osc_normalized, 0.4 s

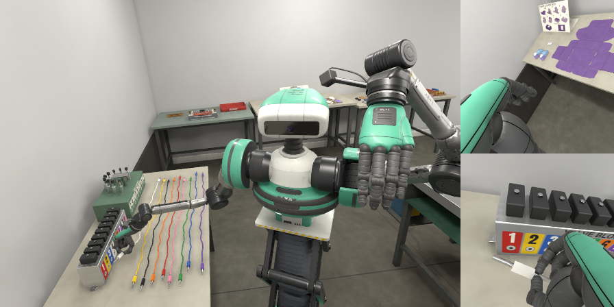R 280 -683 913, 36 8 -93, 12 -99 -4, 0, tips 18 37 106, 19 54 108, 6 46 62, -10 43 56, -22 42 51. L 406 223 1500, 0 0 -100, -100 0 0, 96, tips 15 12 123, 21 -106 124, 4 -106 125, -13 -107 122, -28 -104 102. Base. Camera 887 200 1766, -81 -42 -40, -42 90 -9

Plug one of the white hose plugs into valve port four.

[-0.138, -0.026, 0.031, 0.046, -0.002, -0.438, 1.00, -0.006, -0.019, 0.021, -0.007, 0.015, 0.021, 0.000, 0.000, 0.000, 0.000, 0.000, 0.000, 0.000, 0.000, 0.000, 0.000, 0.000, 0.000, 0.000, 0.000, 0.000, -1.00, 0.000, 0.000, 0.000, 0.000, 0.000, 0.000, 0.000, 0.000, 0.000, 0.000, 0.000, 0.000, 0.000, 0.000, 0.000, 0.000, 0.000, 0.000]
